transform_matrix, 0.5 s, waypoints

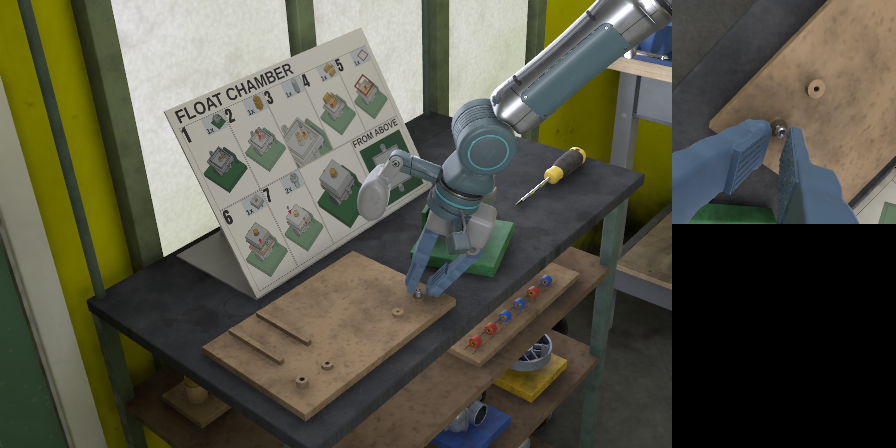R 527 255 35, 33 12 -94, 88 32 35, 13. Base. Camera 39 1119 745, 50 -69 -52, -83 -55 -7
matrix: -0.337 0.882 0.331 0.527 0.942 0.316 0.117 0.255 -0.001 0.351 -0.936 0.035; gripper: 0.013
base: 0.000 0.000 0.000

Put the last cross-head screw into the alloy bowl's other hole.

matrix: -0.337 0.881 0.331 0.530 0.942 0.316 0.117 0.257 -0.001 0.351 -0.936 0.024
